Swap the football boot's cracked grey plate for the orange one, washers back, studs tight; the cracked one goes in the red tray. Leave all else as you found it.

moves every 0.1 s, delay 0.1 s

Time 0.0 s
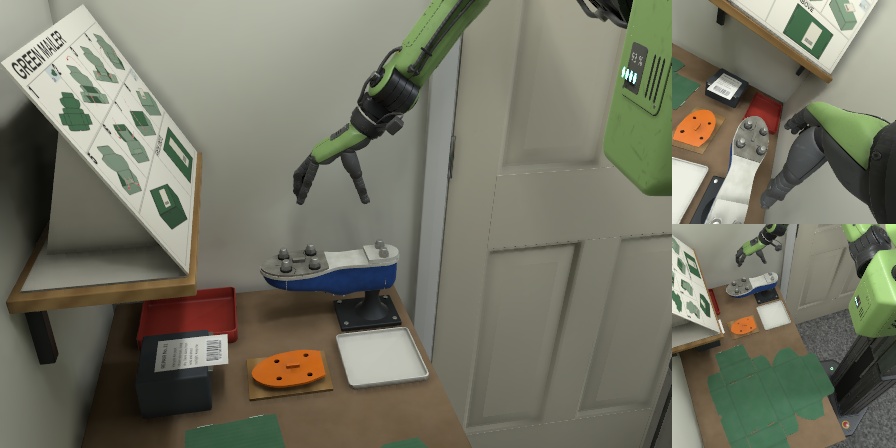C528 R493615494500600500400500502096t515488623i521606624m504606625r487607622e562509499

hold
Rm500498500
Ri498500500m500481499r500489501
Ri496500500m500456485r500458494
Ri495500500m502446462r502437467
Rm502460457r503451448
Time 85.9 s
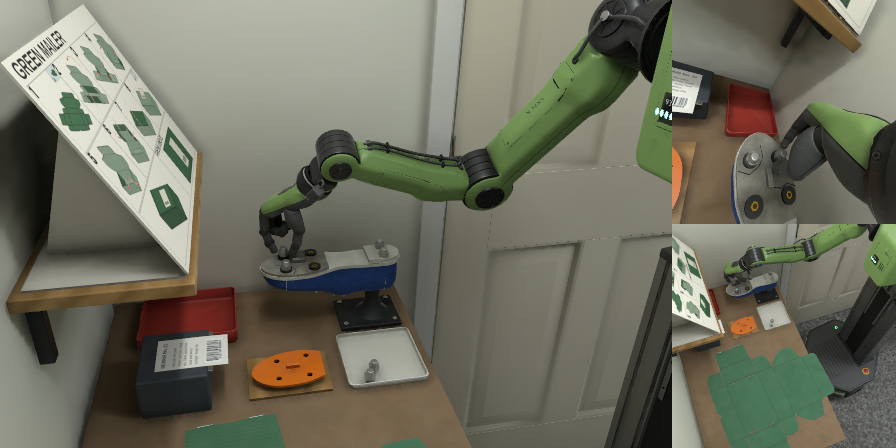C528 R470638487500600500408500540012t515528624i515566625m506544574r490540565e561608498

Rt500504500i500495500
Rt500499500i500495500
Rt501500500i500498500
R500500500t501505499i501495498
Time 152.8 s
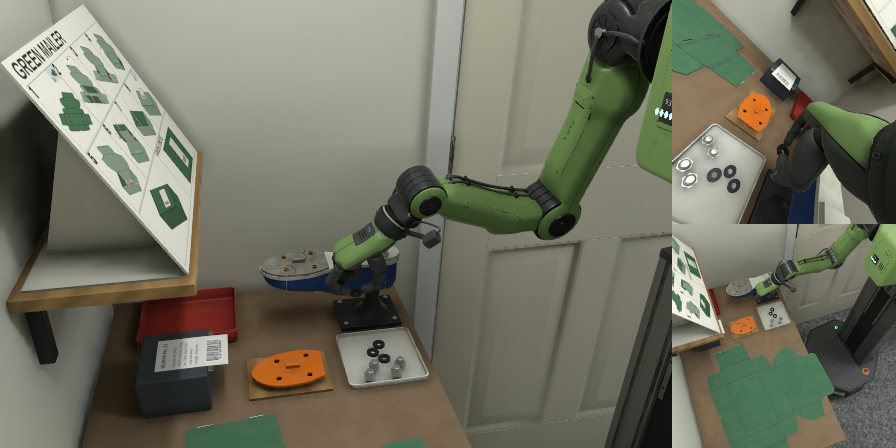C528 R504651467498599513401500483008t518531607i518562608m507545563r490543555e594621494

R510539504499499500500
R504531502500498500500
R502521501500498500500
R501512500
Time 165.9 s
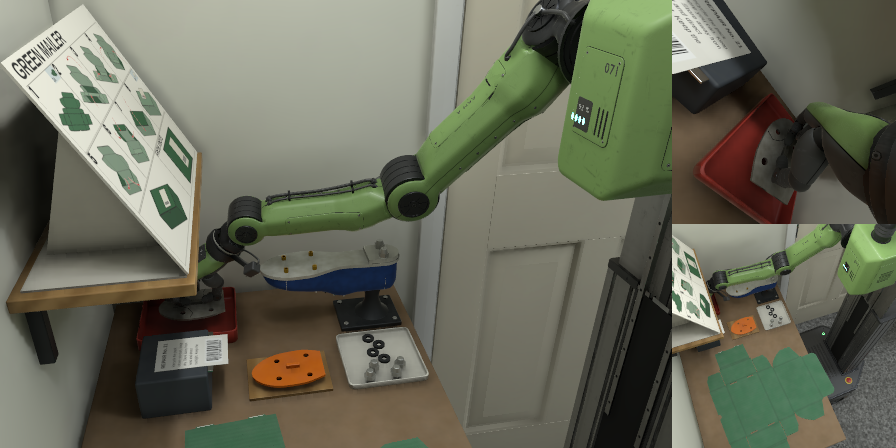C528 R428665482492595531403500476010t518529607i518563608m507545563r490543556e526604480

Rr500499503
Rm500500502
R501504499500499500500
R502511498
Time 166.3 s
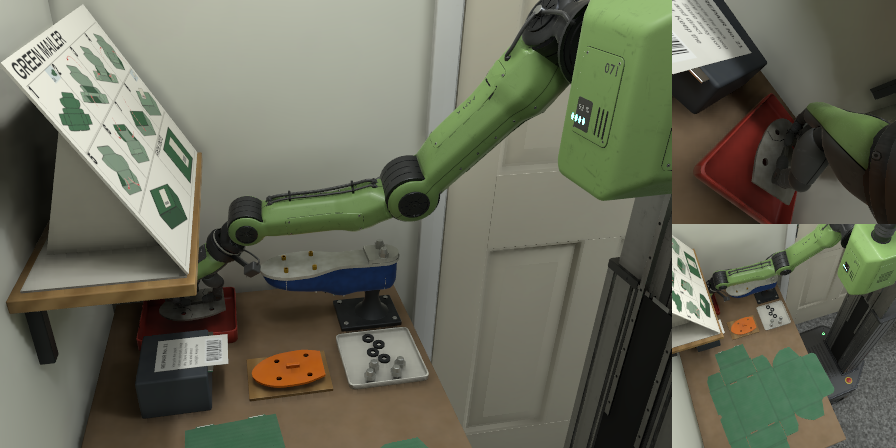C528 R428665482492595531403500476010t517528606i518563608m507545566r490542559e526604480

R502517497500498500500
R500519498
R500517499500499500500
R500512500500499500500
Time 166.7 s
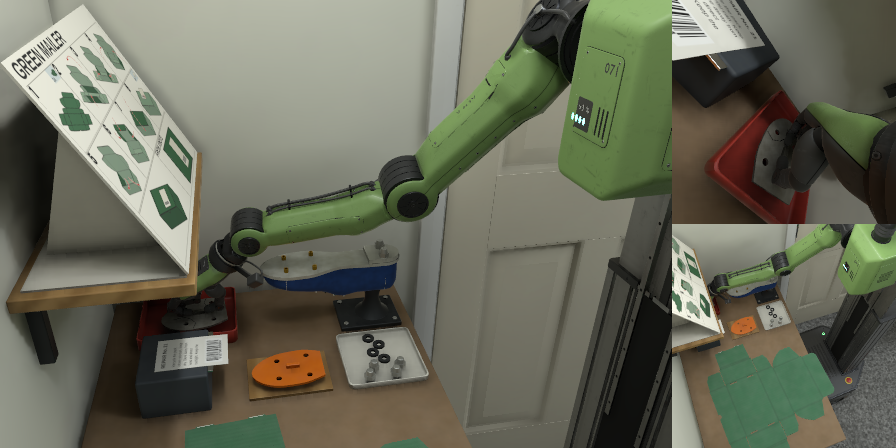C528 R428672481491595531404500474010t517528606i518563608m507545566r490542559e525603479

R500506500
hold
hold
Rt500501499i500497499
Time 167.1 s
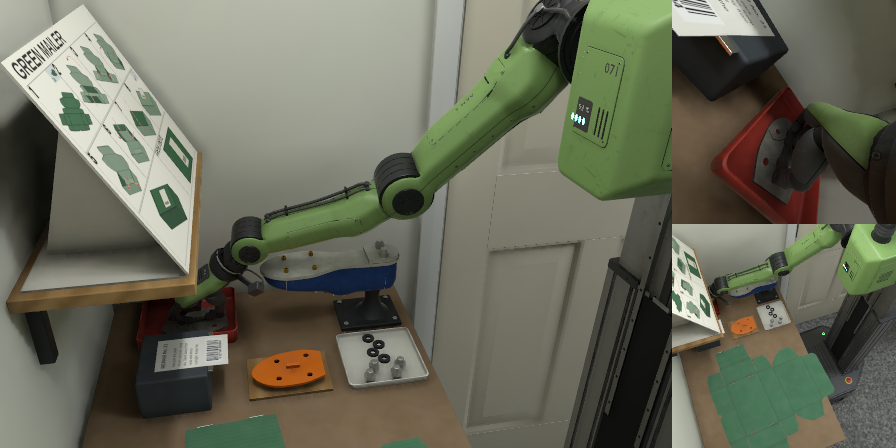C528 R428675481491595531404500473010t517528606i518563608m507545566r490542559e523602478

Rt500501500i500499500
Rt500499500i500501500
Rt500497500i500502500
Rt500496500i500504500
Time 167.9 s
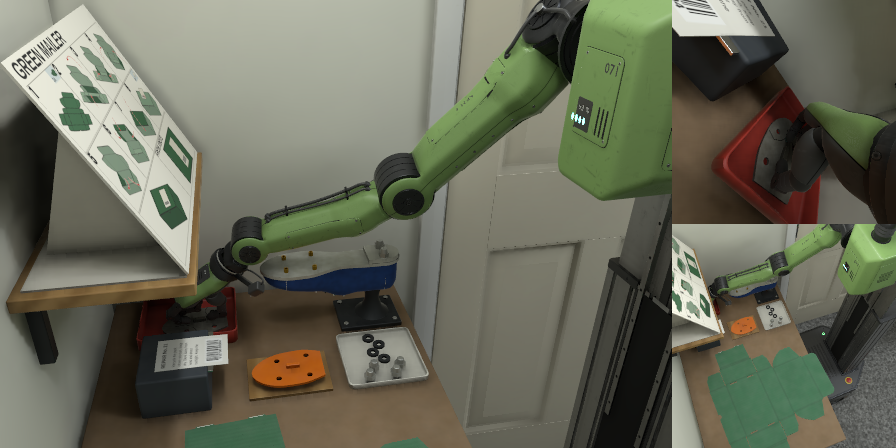C528 R428675481491595531404500473018t516523606i517570608m507543570r490541562e523602478

R500496500
R500491500r500500502
R500485500500501500500
R501480499
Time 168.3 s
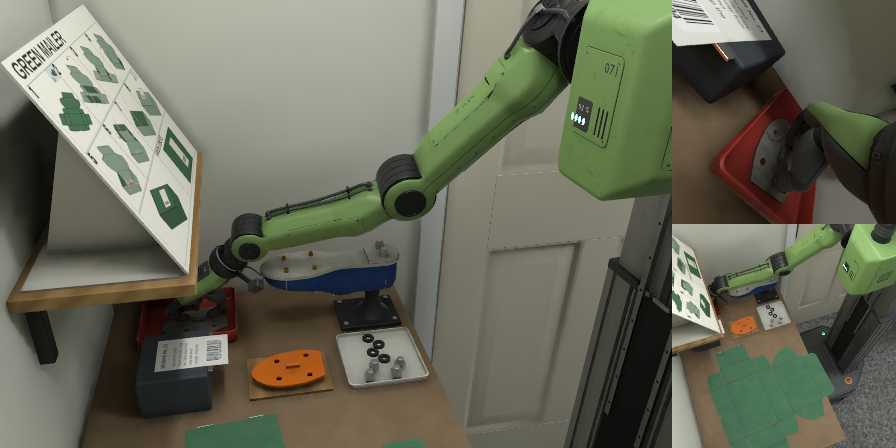C528 R428673481491595531404500473018t517523607i517570608m507544574r490540566e524603478

R508472494
R516465487
R523464479499499499500
R528469473497499499500
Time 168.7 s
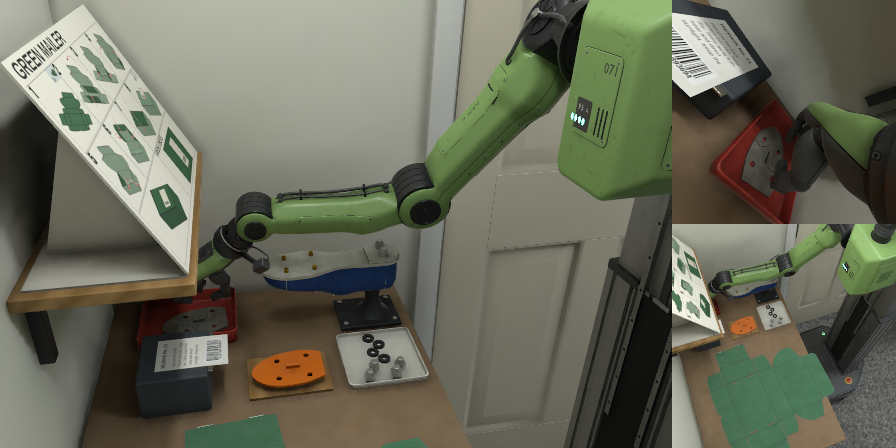C528 R433660478491595531404500473018t517523607i517570608m507544574r490540566e531608480

R531475470494502498500
R532479468491505497500
R535485468489507497500
R538493469487508497500
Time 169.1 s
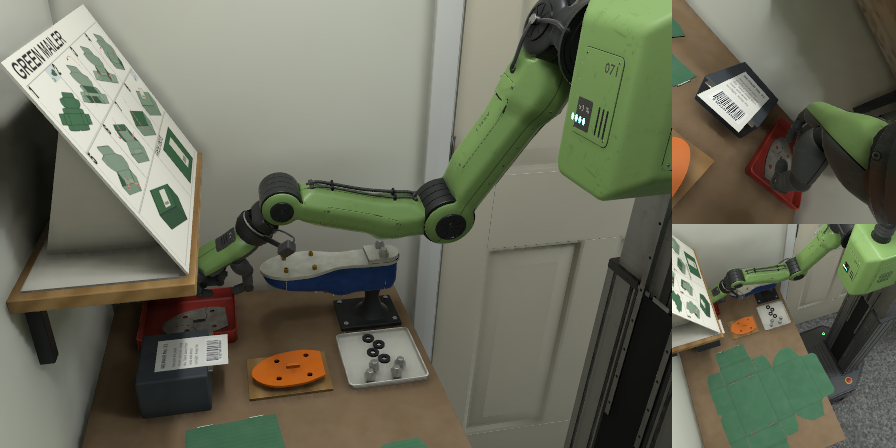C528 R446649465494598521403499477018t517523607i517570608m507544574r490540566e541614479

R541501471487508497500
R542508473488506497500
R541515475491503498500
R538521477493500498500
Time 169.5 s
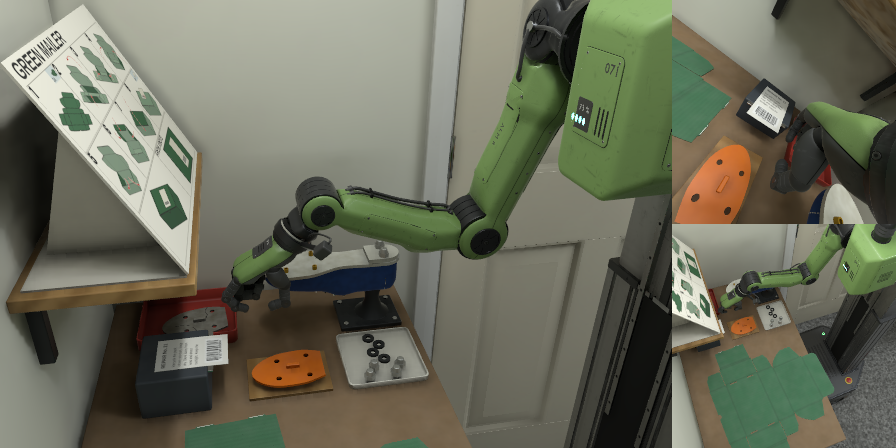C528 R464650453499600504401500487018t517523607i517570608m507544574r490540566e555620475

R528525483496497499500
R518527488499496500500
R511523493
R506515496500499499500
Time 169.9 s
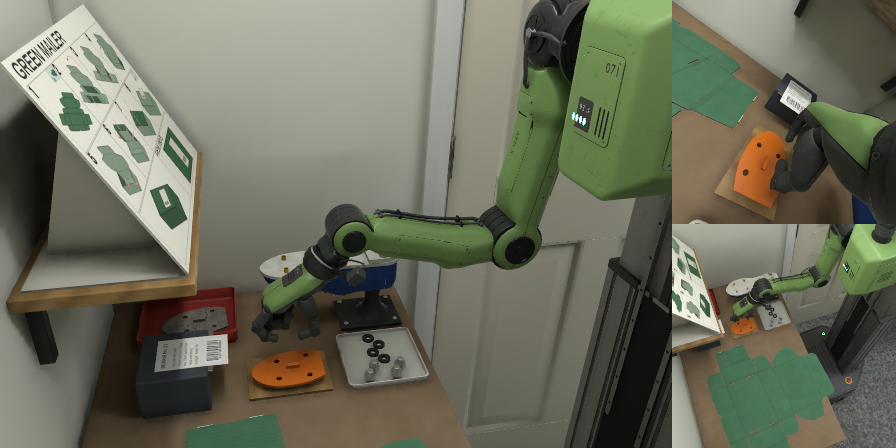C528 R475661446500600499401500483018t517523607i517570608m507544574r490540566e568623471

R503507498500499500500
hold
R500500499500500500500
hold
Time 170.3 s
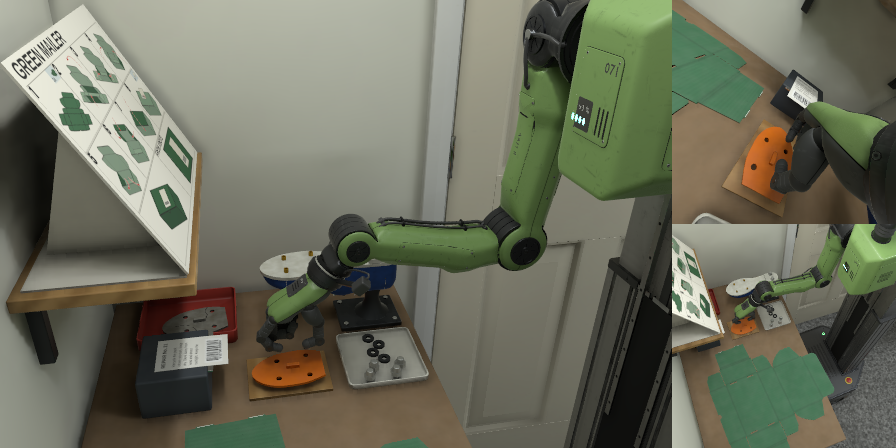C528 R477664446500600499402500482018t517523607i517570608m507544574r490540566e570623471

hold
hold
hold
R500507500
R499514499
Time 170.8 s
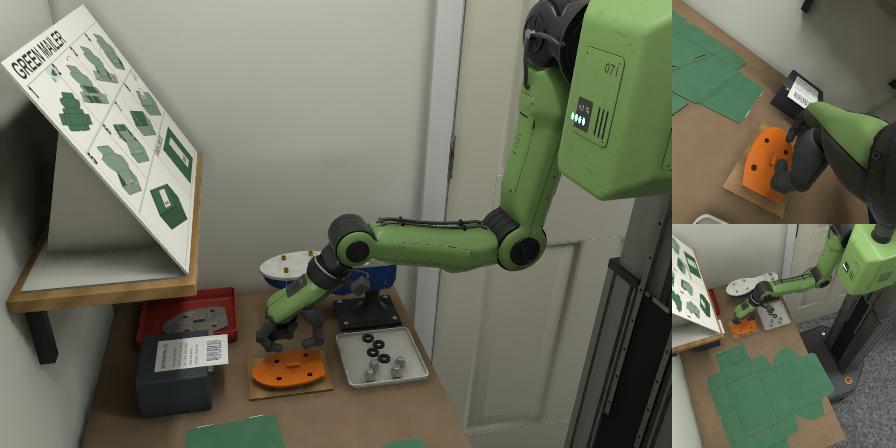C528 R476664445501600499402500482018t517523607i517570608m507544574r490540566e570623471

R499518499
R499518499
R500514499
R500509500
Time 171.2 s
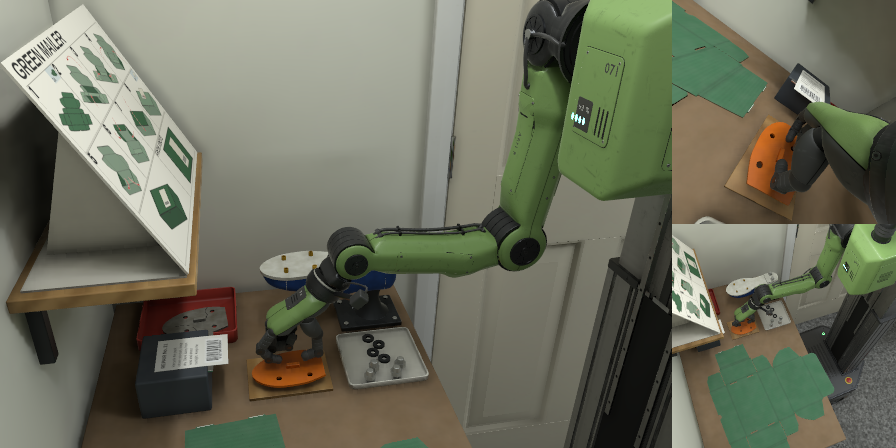C528 R476671445501600498402500482018t517523607i517570608m507544574r490540566e570623470

hold
R500501500
hold
hold
R500500500500500500500
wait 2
Rt501505500i501495500
hold
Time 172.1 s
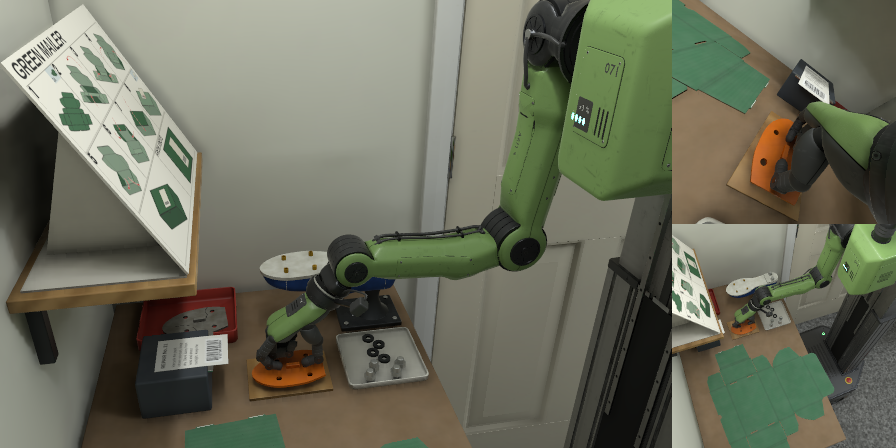C528 R476673445501600498402500482018t517523607i517570608m507544574r490540566e570623470

Ri500495500
Rt500502500i500495500
Rt499500500i500497500
Rt499499499i500498498r500500499
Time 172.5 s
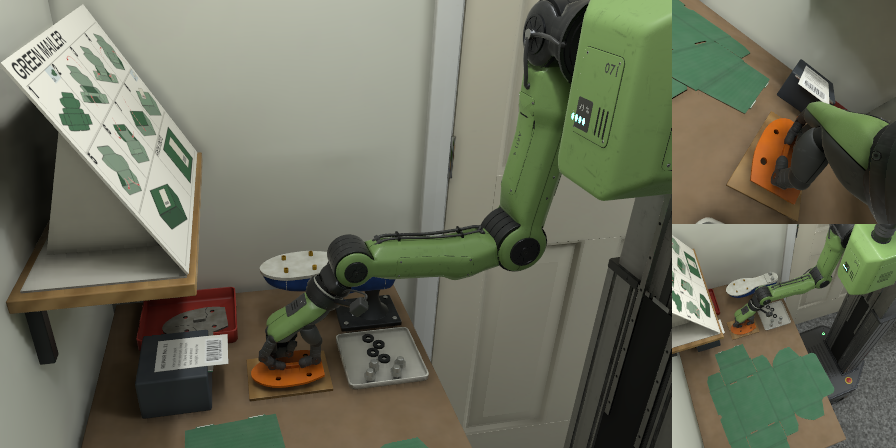C528 R476673445501600498402500482011t518528607i517564609m507544574r490540566e570623470

Rt500502498i501497497m500500498r500500497
Rt501505497i501495497m500500497
R501499499502497501500t501505498m500500497r500500497
R501499499505492502500t500505498i501493498m500500497r500500497
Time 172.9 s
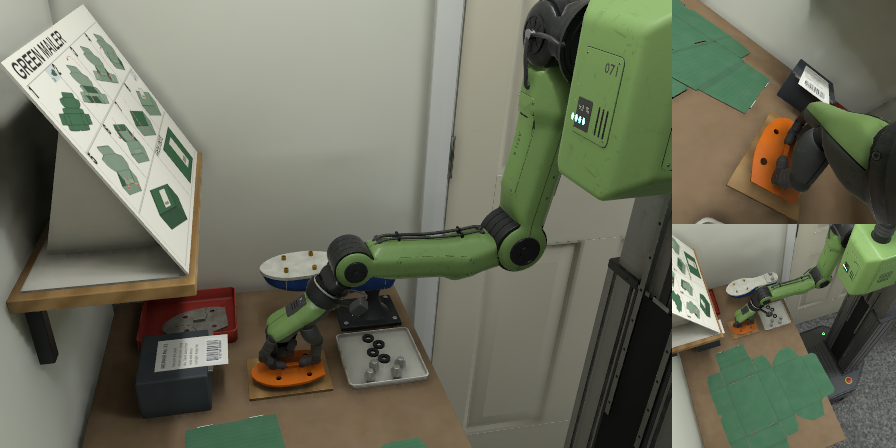C528 R476673445501600499402500482010t518528606i518564607m507544571r490540563e570623470

R500500499507489502500m500500497r500500497
R500500499507489502500m500500497r500500497
R500500499506491502500m500500497r500501497
R500500499506492502500
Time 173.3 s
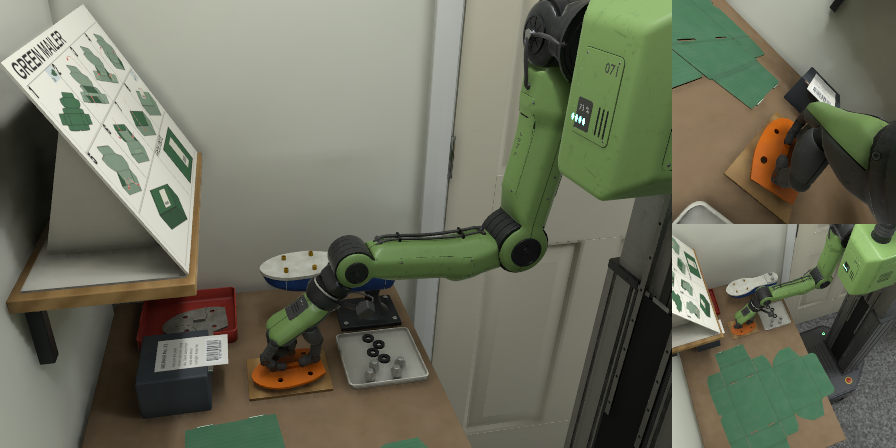C528 R476673445497600508406500467010t518529606i518564608m507544568r490541559e570623469

R500500499506491502500m500500497r500501498
R501500499506491502500
R501500499506491503500m500501498r500501498
R501500499506490503500
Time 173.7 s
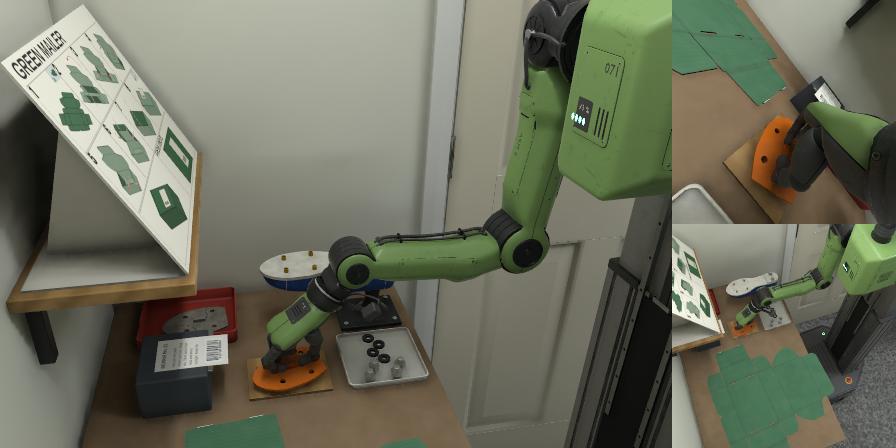C528 R476673445492598516411500455010t518529606i518564608m507544564r490542557e571623469

R501500499507489504500
R501501499508488506500
R501500499507490505500
R501498500504495502500
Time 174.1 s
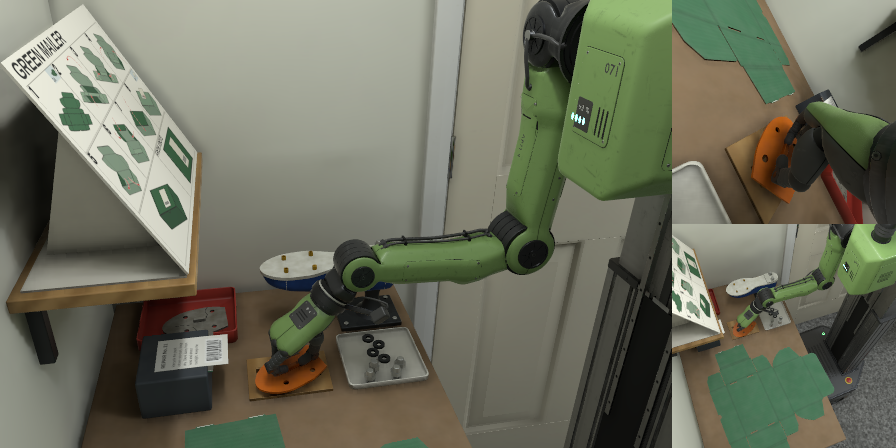C528 R476673445482595524419500441010t518529606i518564608m507545564r490543556e573623468

R500496500
R499494500500500500500
R499490500
R500485500
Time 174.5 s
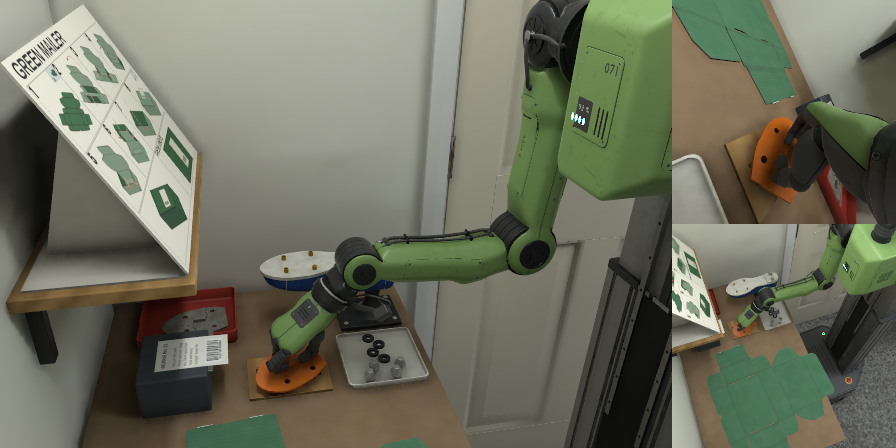C528 R476671445480595526421500439010t518529606i518564608m507545564r490543556e573623468

R501477501
R501466503500501500500
R502458509500502500500
R503455514500504500500
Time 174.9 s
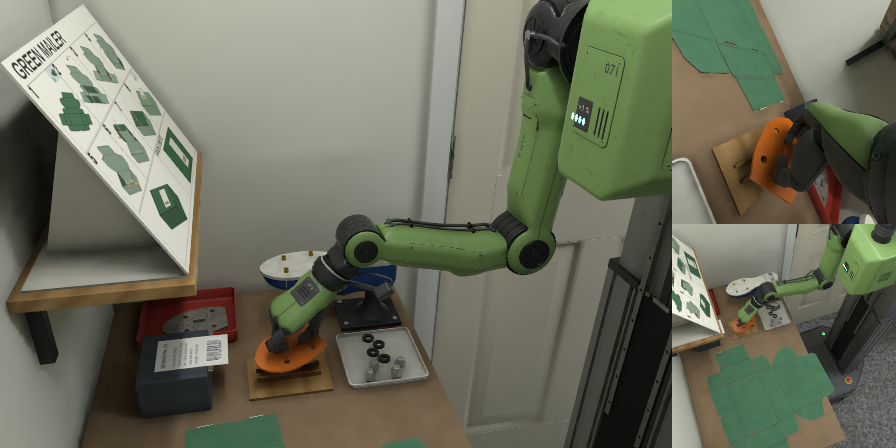C528 R476659446480595526420500439010t518529606i518564608m507545564r490543556e573623468

R504456519500506500500
R504457522500508500500
R503464528500511499500
R501473535500514499500
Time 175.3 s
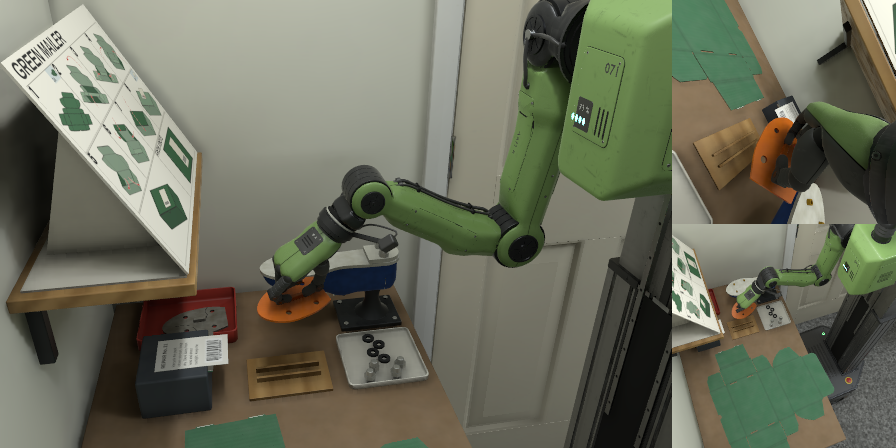C528 R478640455482595527415499448010t518529606i518564608m507545564r490543556e570623473

R499483539500516500500
R498492540500516500500
R498497539501516500500
R498498535501515500500
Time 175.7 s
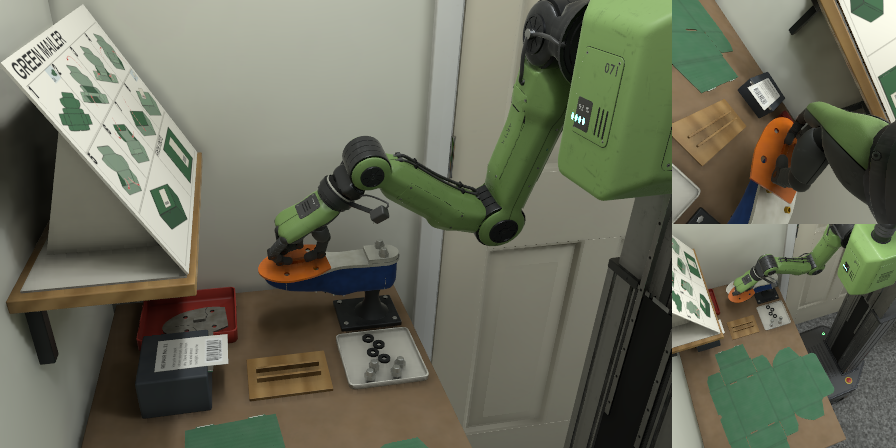C528 R478634471490595530405500469010t518529606i518564608m507545564r490543556e566621488

R498500529501512500500
R498504523500509500500
R499507515500506500500
R500508507
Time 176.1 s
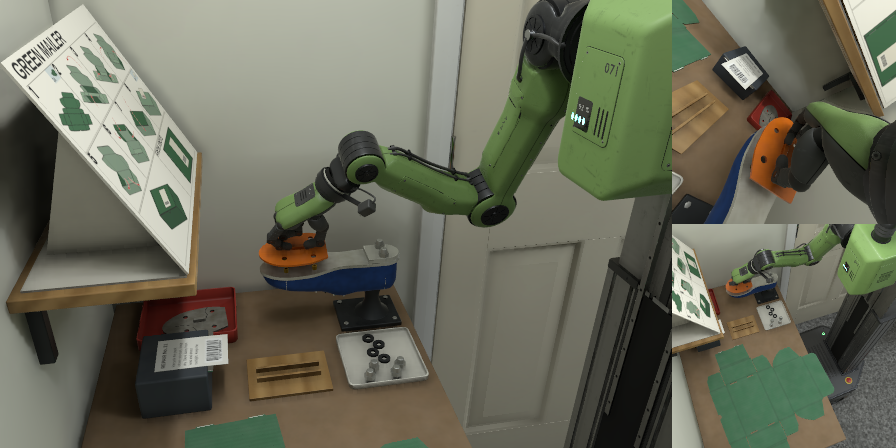C528 R477635482495595532401500485010t518529606i518564608m507545564r490543556e565617499

R500507502
R500503501501499500500
hold
hold
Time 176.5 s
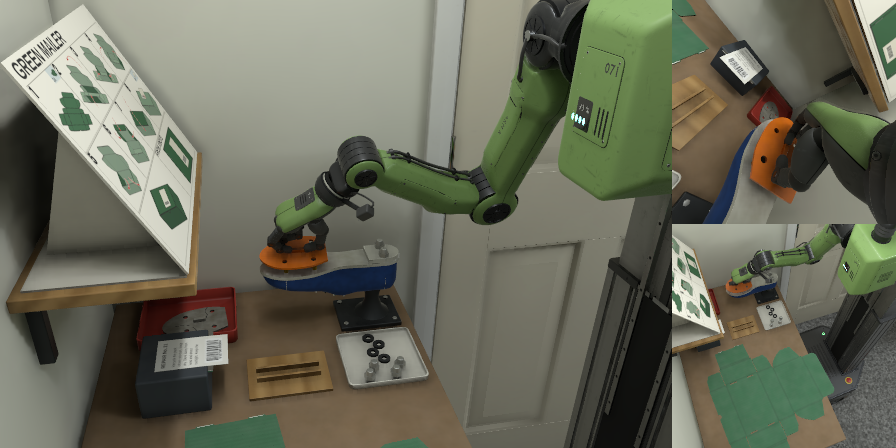C528 R477637484495594532401500485010t518529606i518564608m507545564r490543556e566617501

R500500499
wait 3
R500502501501499500500
R501505501501498500500
R501507501501497500500
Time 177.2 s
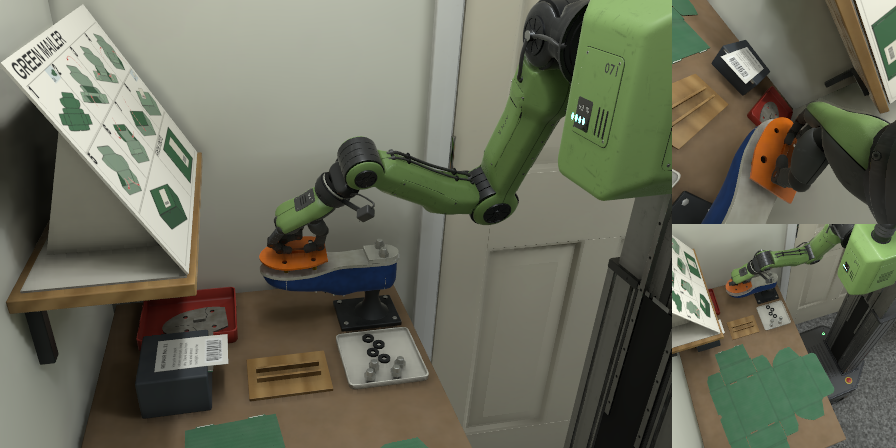C528 R477638484495594533401500484010t518529606i518564608m507545564r490543556e566617501

R501508501
R501506500500498500500
R500504500
hold
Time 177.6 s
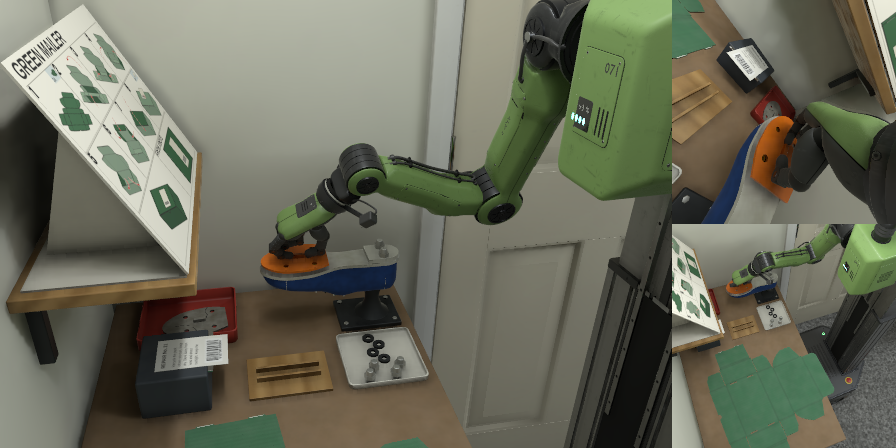C528 R477641484494594534402500481010t518529606i518564608m507545564r490543556e568617501

R500501500500500500500
hold
hold
hold
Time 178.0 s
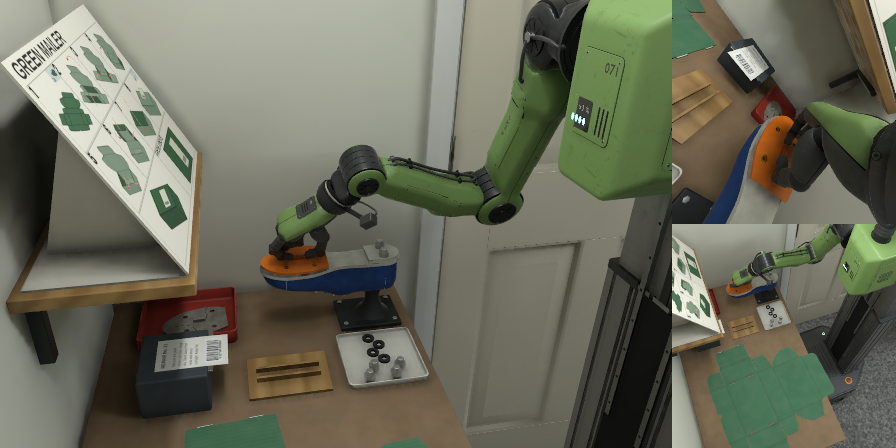C528 R477641484493594534402500481010t518529606i518564608m507545564r490543556e568617501

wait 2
R500501500
R500502500
R500503500
R500503500500499500500t499504498i502492496m500500499r500501500
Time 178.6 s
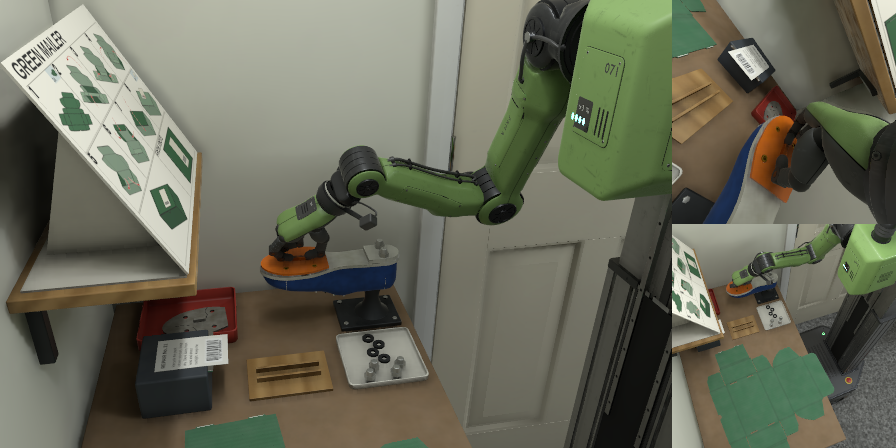C528 R477642484493594534402500481010t518529606i518564608m507545564r490543556e568617501

R500503500
hold
hold
hold
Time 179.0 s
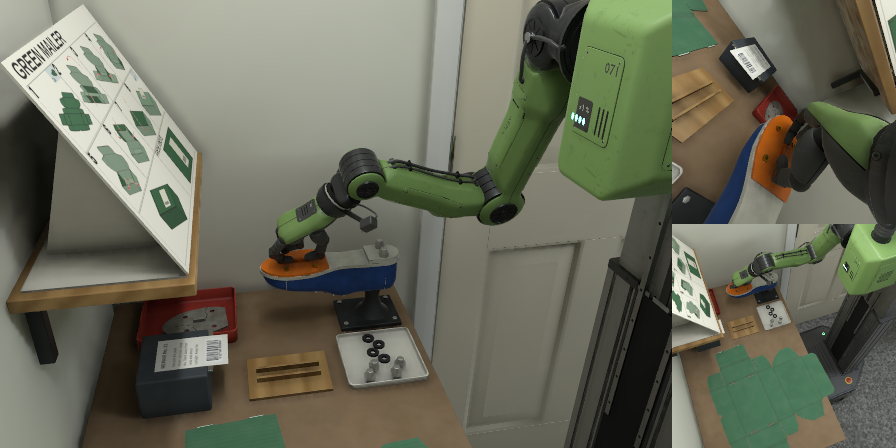C528 R477643484493594534402500480010t518529606i518564608m507545563r490543556e569617501

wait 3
Rt499502499i500496498
Rt501500500i500499500
Rt500498500i500501500
Rt500497500i500503500
Rt499496500i500504500
Rt499495500i499505500m500499503r500499502
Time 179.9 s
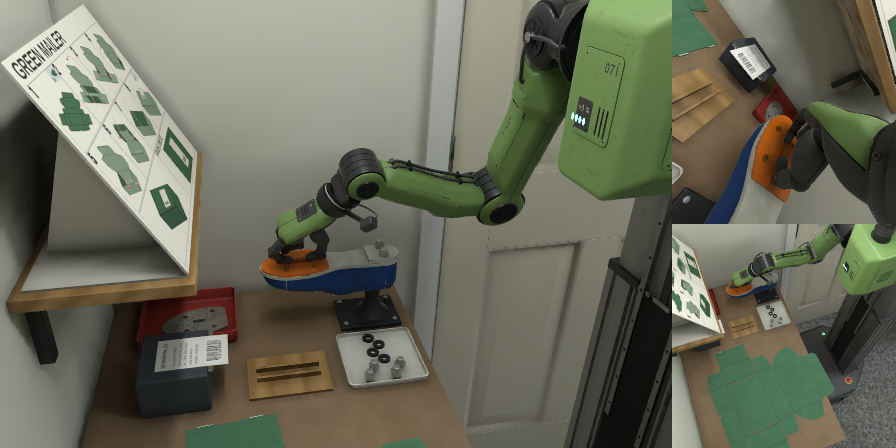C528 R477643484493594534402500480014t518527606i518566608m507545563r490543556e569617501

Rt499498500m500499506r500499505
Rt500499500i499502499m500500506r500499505
R500498500m499500506r500499505
R500495500500501500500m499500505r500499505
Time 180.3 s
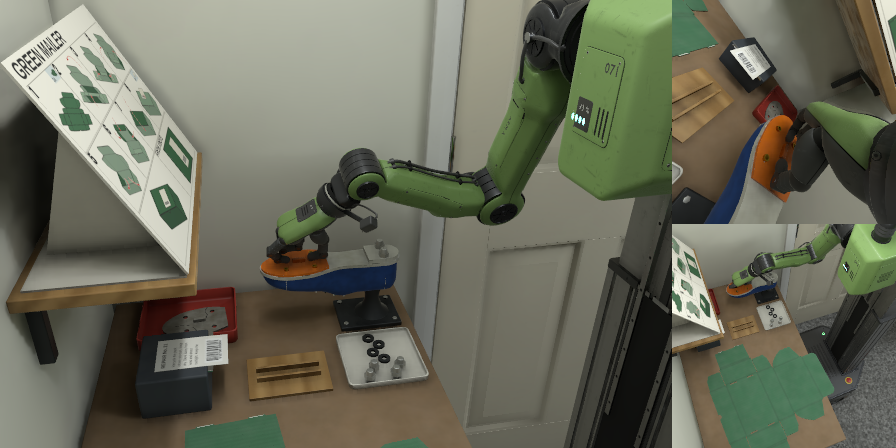C528 R477643484493594534402500480018t517524607i517570608m507544569r490542561e569617501

R500488500500502500500m500500504r500498504
R500481500500503500500r500499503
R501482497
R503490493498501500500m500500501
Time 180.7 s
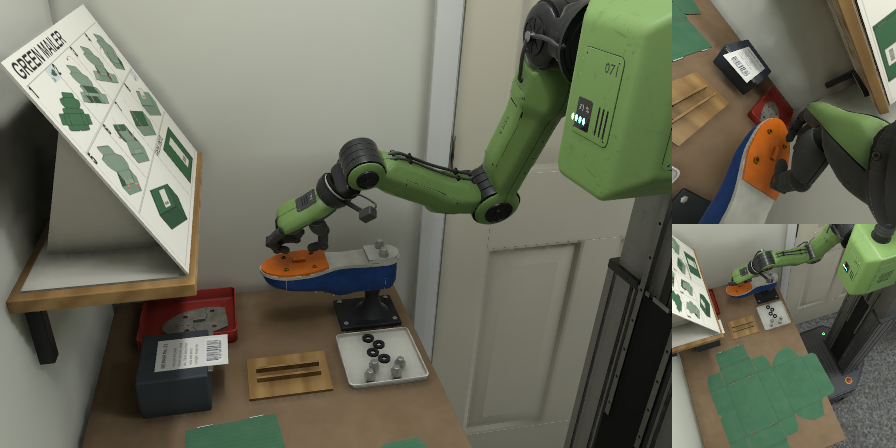C528 R477637484494594534401500483018t517523607i517570607m506544573r490540566e567617501

R505496489495503499500
R507497486492507499500
R507497485490509499500
R507497485490510499500
